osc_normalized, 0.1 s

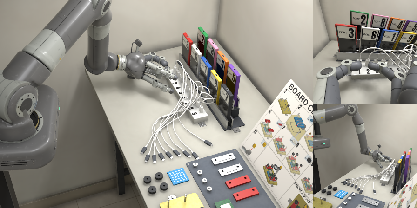R 545 488 76, 97 10 -24, 12 -99 8, 15, tips 0 -20 158, 30 125 156, 0 18 160, -30 125 157. Base. Camera 361 -1024 1251, 7 74 -67, 100 -9 1

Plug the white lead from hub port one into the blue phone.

[-0.036, -0.038, 0.016, -0.090, 0.066, 0.014, 0.81, 0.000, 0.000, 0.000, 0.000, 0.000, 0.000, 0.000, 0.000, 0.000, 0.000, 0.000, 0.000, 0.000, 0.000, 0.000]
